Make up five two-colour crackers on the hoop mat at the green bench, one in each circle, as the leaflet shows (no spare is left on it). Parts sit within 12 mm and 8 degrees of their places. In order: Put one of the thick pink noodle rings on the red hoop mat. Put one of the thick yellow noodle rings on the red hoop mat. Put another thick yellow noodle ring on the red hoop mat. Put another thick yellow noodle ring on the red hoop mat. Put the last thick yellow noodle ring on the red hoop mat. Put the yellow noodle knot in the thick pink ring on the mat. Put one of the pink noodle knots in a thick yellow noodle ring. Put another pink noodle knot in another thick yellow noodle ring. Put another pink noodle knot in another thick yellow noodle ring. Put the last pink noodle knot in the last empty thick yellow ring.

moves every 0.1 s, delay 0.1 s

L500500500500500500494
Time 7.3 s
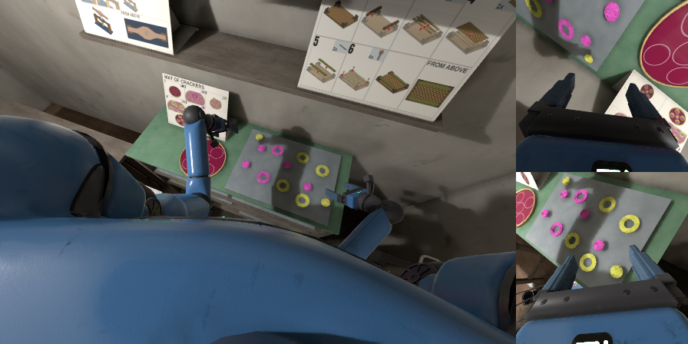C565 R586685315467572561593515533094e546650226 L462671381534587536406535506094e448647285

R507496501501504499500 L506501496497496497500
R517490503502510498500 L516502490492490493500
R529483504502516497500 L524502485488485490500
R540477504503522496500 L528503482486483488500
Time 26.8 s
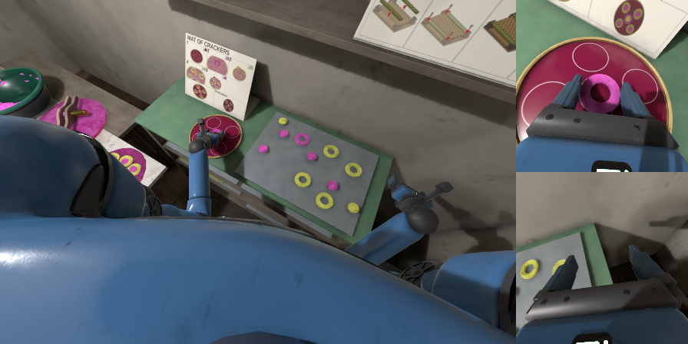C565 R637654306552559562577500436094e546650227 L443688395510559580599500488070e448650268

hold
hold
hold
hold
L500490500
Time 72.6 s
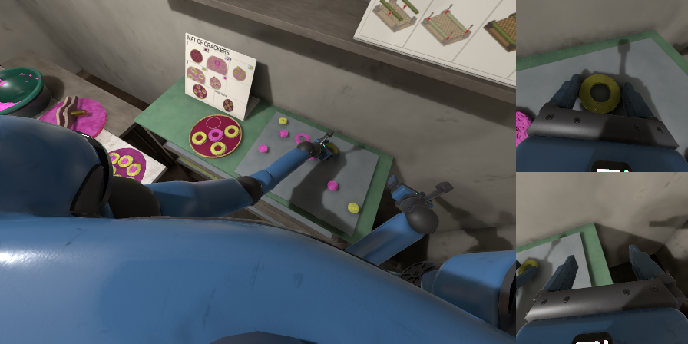C565 R638654306552559562577500436094e546650227 L592686367575555537544500410077e489634295

hold
L501500500500500500495
hold
hold
hold
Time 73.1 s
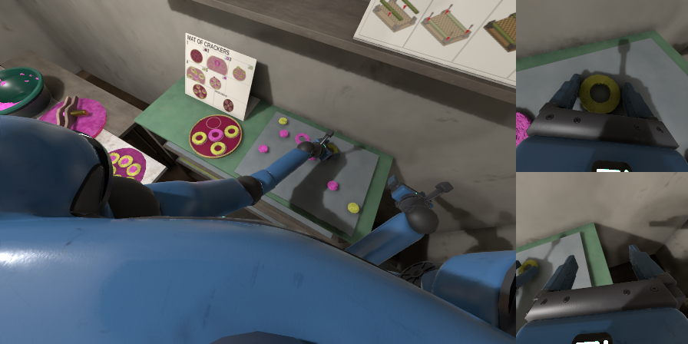C565 R637655306552559562577500436094e546650227 L592686367575555537545500410073e490634295

hold
hold
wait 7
L499492500
L498484500
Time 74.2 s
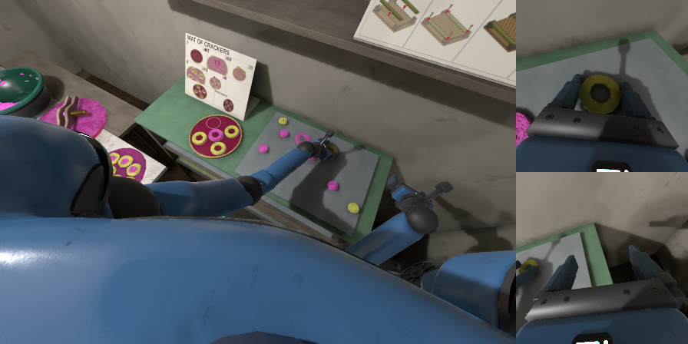C565 R637655306552559562577500436094e546650227 L592685367575555537544500410072e489634295

L495480501
L492482502
L494488502
hold
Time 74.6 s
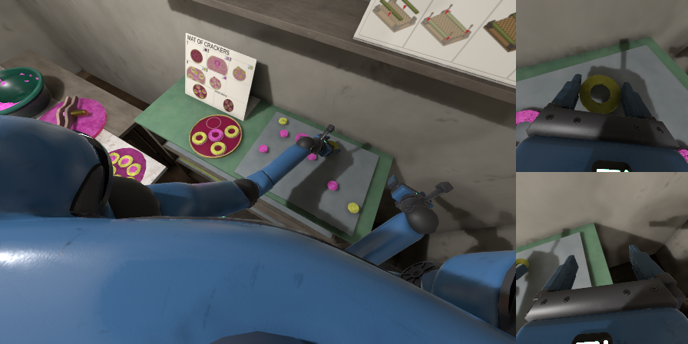C565 R638654306552559562577500436094e546650228 L590678368575555537545500410072e486636293

hold
hold
hold
L489499503500498500500
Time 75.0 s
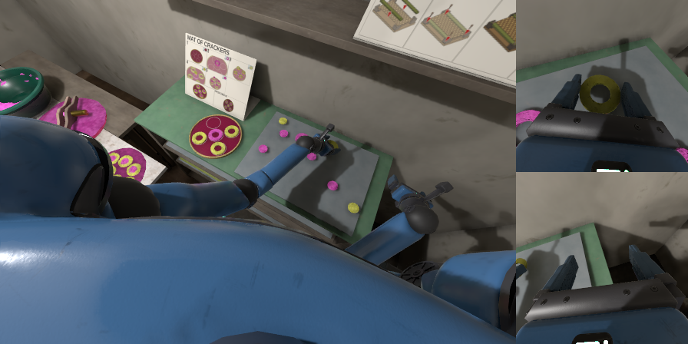C565 R637655306552559562577500436094e546650227 L589678368575555537544500410072e486636293

L475499506500495500500
L460499510500492499500
L448499513500490499500
L439499516500488500500
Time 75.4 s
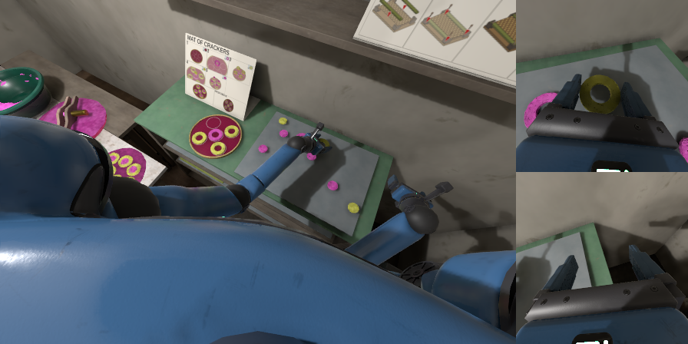C565 R637655306552559562577500436094e546650227 L573678372570554545554500416072e476642288

L435498516500487500500
L433498517500486500500
L433499517500486500500
L433499517500486500500
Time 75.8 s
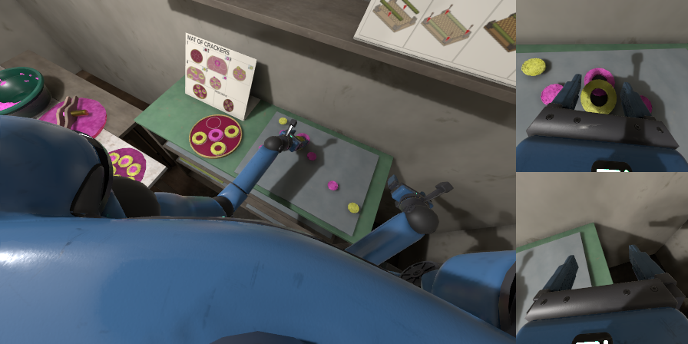C565 R637654306552559562577500436094e546650227 L544677380560555559570499429072e463648280

L433499517500486500500
L432499517500486500500
L432499517500486501500
L432498517500486501500
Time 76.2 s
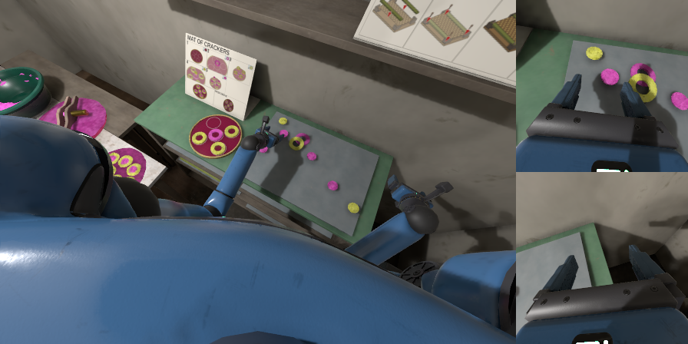C565 R638654306552559562577500436094e546650227 L514676387546555569583499445072e455650273

L432498517500486500500
L432499516500486500500
L432499516500486500500
L431500517500486501500
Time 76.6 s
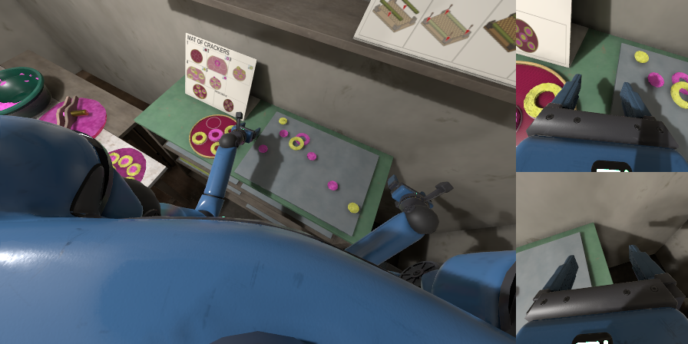C565 R637654306552559562577500436094e546650227 L484676394532555577593499463072e451650270

L432502516500486501500
L435504515500487500500
L440507514500488500500
L453507511501490501500
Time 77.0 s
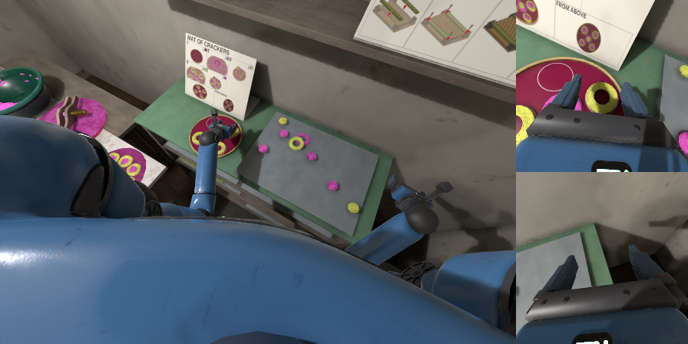C565 R637654306552559562577500436094e546650227 L455677401516555582598499481072e449650273

L467507508500493501500
L483504504500496501500
hold
L500500500
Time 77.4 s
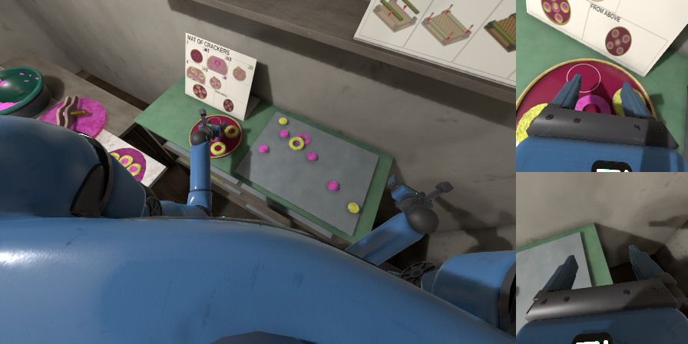C565 R638654306552559562577500436094e546650227 L447679402510555583599500488072e448650274

hold
L501498500500500500512
L503491500
L509484498500501500500
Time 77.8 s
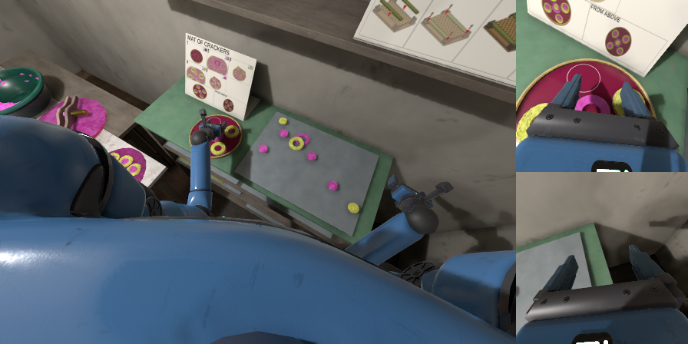C565 R638654306552559562577500436094e546650227 L447678403510555583599500488072e448650274

L526484493500505500500
L544489489500510500500
L556494486500513500500
L562498484500514500500
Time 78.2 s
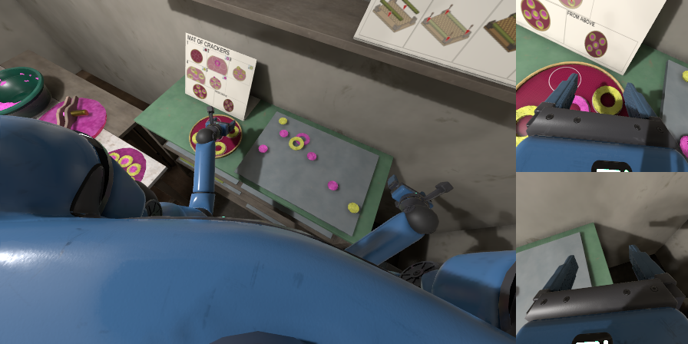C565 R637654306552559562577500436094e546650227 L464673398521555581597500475084e450650271

L564499484500514499500
L564499484500515499500
L564500483500515500500
L564500483500515500500
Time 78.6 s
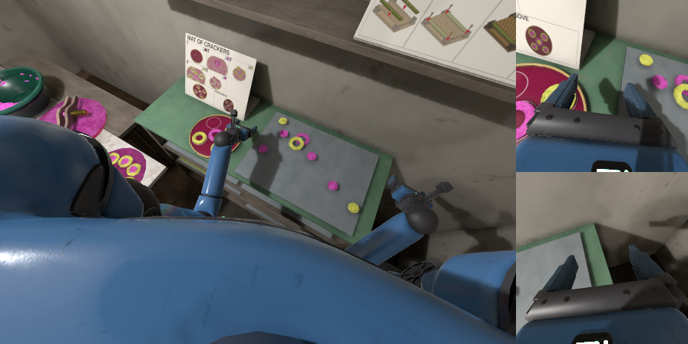C565 R637654306552559562577500436094e546650227 L493672391537555575589500455084e452650270

L564500483500515499500
L564500483500515499500
L564501483500515499500
L563502483500515499500
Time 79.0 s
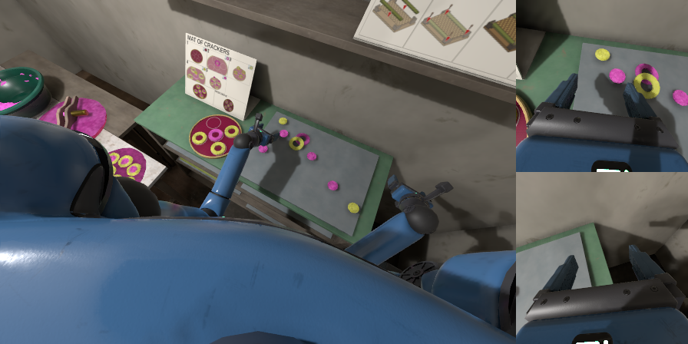C565 R637654306552559562577500436094e546650227 L521673383553554565577500436084e456650273

L559504484500514500500
L553506485500512500500
L541506489500510499500
L529505492500507499500
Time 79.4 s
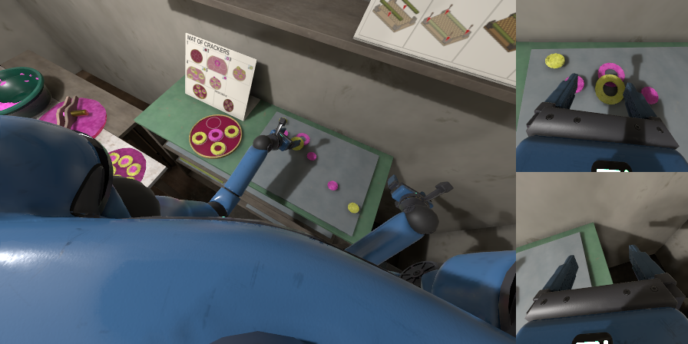C565 R637655306552559562577500436094e546650227 L544675377564554554564500424084e461648278

L514503496500504500500
L504500499
hold
hold
L503504503502500497500
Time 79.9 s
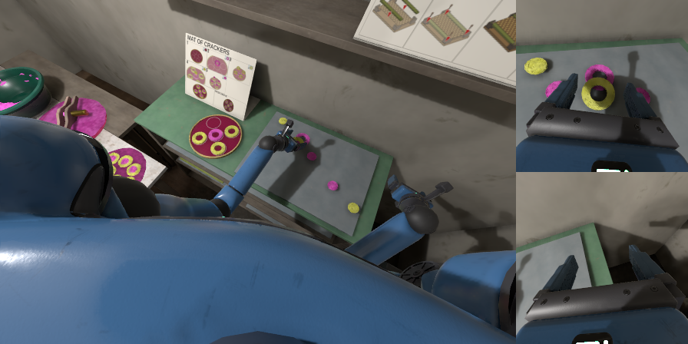C565 R638654306552559562577500436094e546650227 L548676376566554552562500421084e463648280

L507509506504500495500
L506514505504500495500
L503517503503500496500
L501516501502500498500
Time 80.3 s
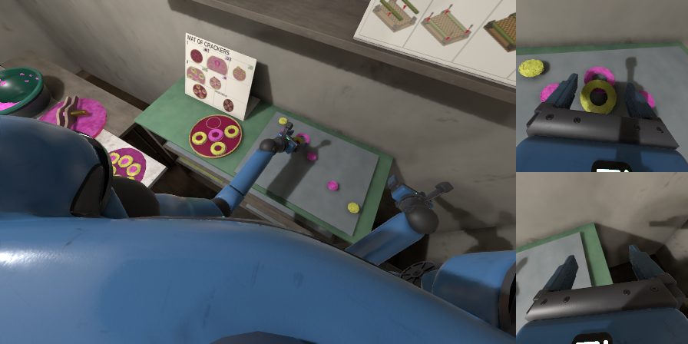C565 R637655306552559562577500436094e546650227 L550681377569547554562500421084e463647280

L500511500
L500505500
L500501500
hold
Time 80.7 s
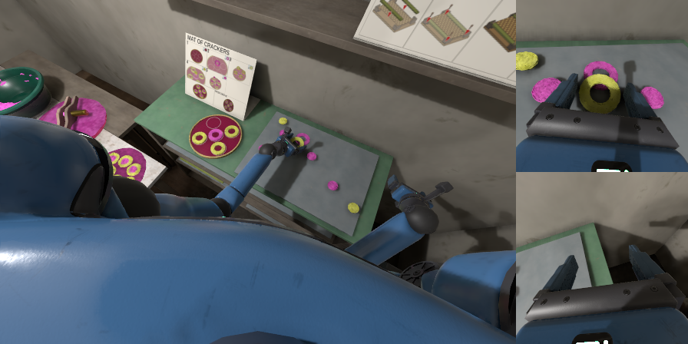C565 R637654306552559562577500436094e546650227 L550685378570546555562500421084e464647281

L500500500500499500484
hold
hold
L500500499
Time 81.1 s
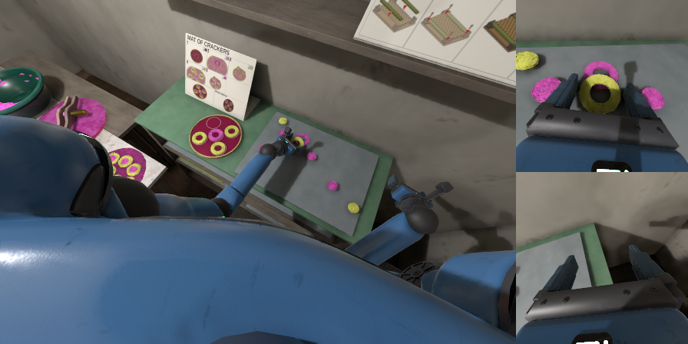C565 R637654306552559562577500436094e546650227 L550685378569546555562500422084e464647280

hold
L500500500
hold
hold
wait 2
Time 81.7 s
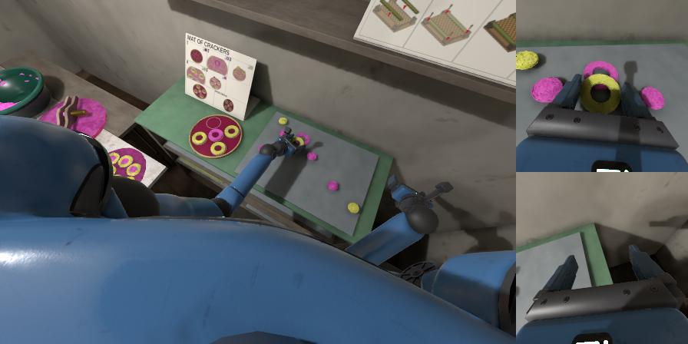C565 R637654306552559562577500436094e546650227 L550685378569546555562500422070e464647280

hold
hold
hold
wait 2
L500491500
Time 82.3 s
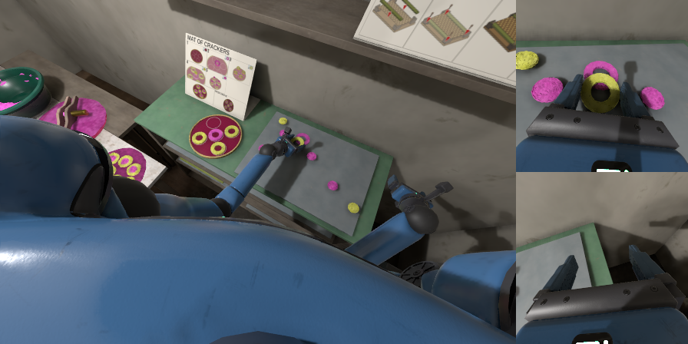C565 R637654306552559562577500436094e546650227 L550685378569546555562500422068e464647280

L499483500
L495481501
L492482502
L494489502
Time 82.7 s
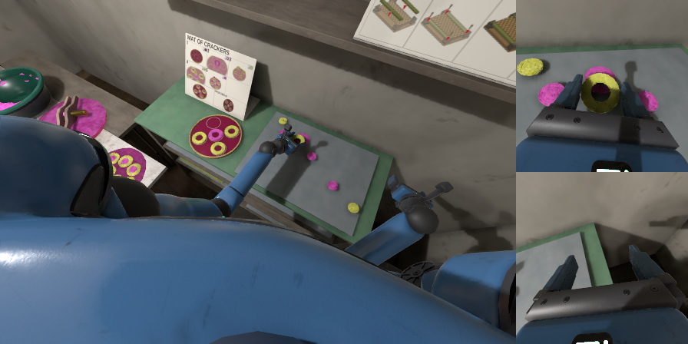C565 R637655306552559562577500436094e546650227 L549678378569546555562500422068e462648279

hold
hold
L500499500
L498499500
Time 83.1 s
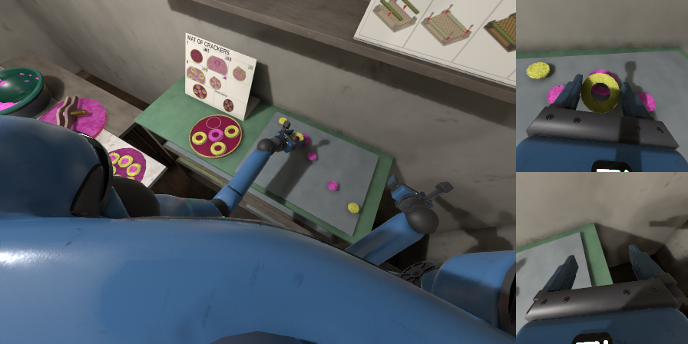C565 R637655306552559562577500436094e546650227 L548676378569546555562500422068e462648279

L490500502500498500500
L480500505499495500500
L466499509499492501500
L455499512499490501500
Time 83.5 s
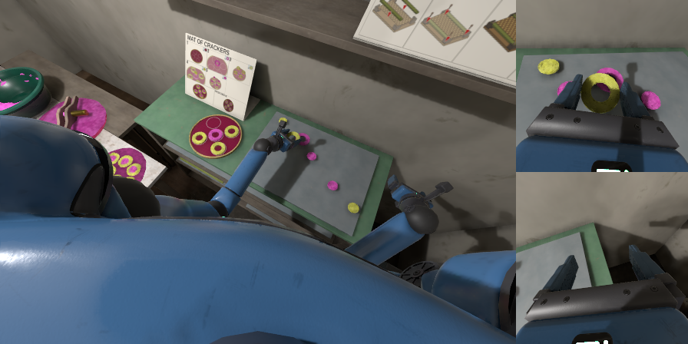C565 R637655306552559562577500436094e546650227 L539676381565547560568500426068e459649277

L446499514498488501500
L441499515498487501500
L439499515498486501500
L438499515498486501500
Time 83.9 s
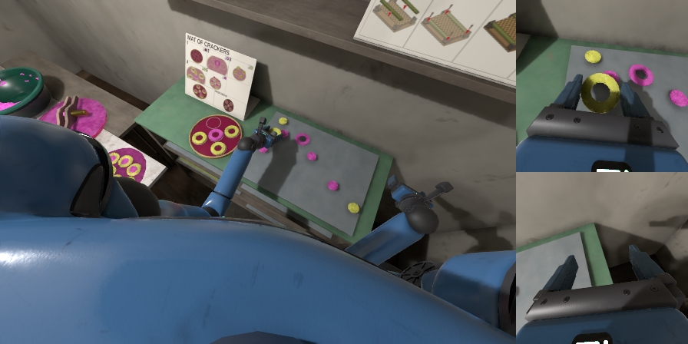C565 R638654306552559562577500436094e546650227 L514676387552550569580499441068e454650272

L438499515498486502500
L438499515498486502500
L438499515498486501500
L438499515498486501500
